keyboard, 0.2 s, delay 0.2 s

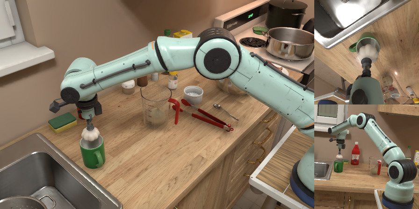R -206 595 709, 0 100 0, -54 0 84, 0. Camera 746, 1 57 82, 100 -1 0

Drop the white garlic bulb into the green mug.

> f30
